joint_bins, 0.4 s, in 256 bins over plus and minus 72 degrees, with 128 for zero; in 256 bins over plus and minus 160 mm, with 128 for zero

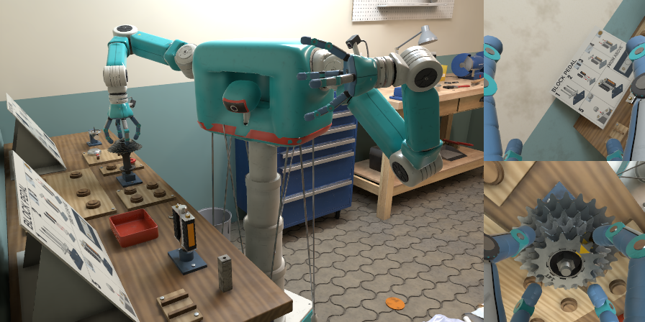R joints 45 104 -59 139 88 -69 -19, 276 -398 1021, 1 0 -100, 37 93 0, 70, tips 0 -42 123, 41 0 123, 0 42 123, -41 0 123. L joints 8 45 43 125 -70 75 -115, 371 368 1286, 63 -78 -7, -78 -62 -5, 126, tips 0 73 123, 73 0 123, 0 -73 123, -73 0 123. Torso joints 542. Base. Camera 1057 740 1397, -74 -58 -34, -61 79 -2

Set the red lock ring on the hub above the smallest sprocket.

128 147 129 131 141 134 96 123 128 132 128 123 128 128 128 123 128 133 128 128 128 128 128 128 128 128 128 255 128 128 128 128 128 128 128 128 128 128 128 128 128 128 128 128
